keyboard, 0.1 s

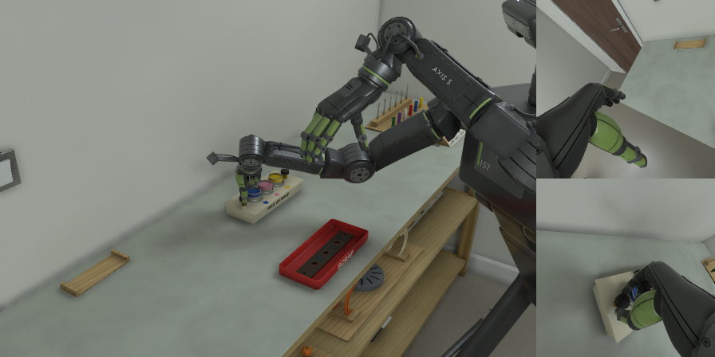R -70 815 1462, 0 100 0, -12 0 99, 11, tips 14 29 124, 16 66 125, 7 43 66, -10 40 58, -22 40 53. L 125 434 958, 0 100 0, 94 0 33, 96, tips 15 12 123, 21 -106 124, 4 -106 125, -13 -107 122, -28 -104 102. Base. Camera 885, 0 46 89, 100 0 0

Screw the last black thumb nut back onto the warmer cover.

R> q8 z3 L> s1
